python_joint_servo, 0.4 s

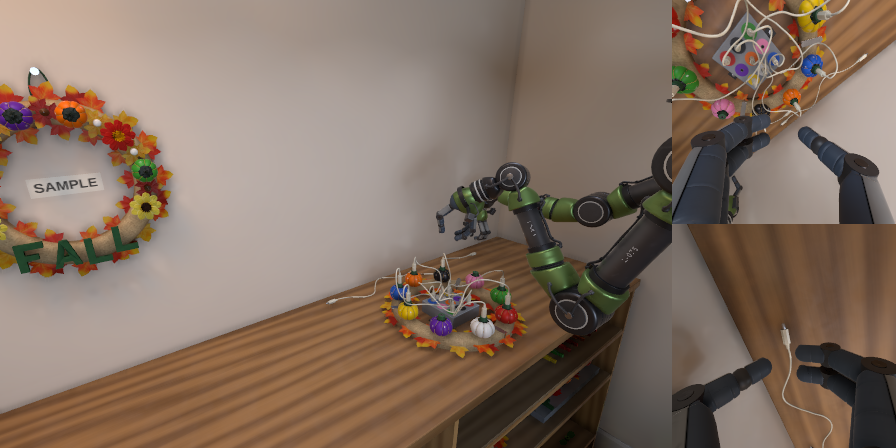R joints -5 48 49 -13 -57 -160, 804 -179 81, 3 -1 -100, -98 20 -3, 23, tips 0 -21 130, 12 19 130, -12 19 130. L joints 0 15 135 -25 -92 -145, 569 266 272, 44 -2 -90, 66 68 31, 30, tips 0 24 146, 12 -23 147, -12 -23 147. Torso joints 605. Base. Camera -89 1071 630, 81 -50 -31, -53 -85 -3
right.servo_j([-0.089, 0.833, 0.853, -0.232, -0.987, -2.794])
right.gripper.move(0.023)
right.move_thumb(0.000, -0.021, 0.130)
right.move_index(0.012, 0.019, 0.130)
right.move_middle(-0.012, 0.019, 0.130)
left.servo_j([0.004, 0.266, 2.350, -0.435, -1.604, -2.525])
left.gripper.move(0.030)
left.move_thumb(0.000, 0.024, 0.146)
left.move_index(0.012, -0.023, 0.147)
left.move_middle(-0.012, -0.023, 0.147)
torso.move(0.605)
base.move(0.000, 0.000, 0.000)

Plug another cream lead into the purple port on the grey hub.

right.servo_j([-0.090, 0.834, 0.852, -0.233, -0.987, -2.794])
left.servo_j([0.006, 0.268, 2.349, -0.433, -1.605, -2.525])
left.move_index(0.012, -0.023, 0.146)
torso.move(0.564)
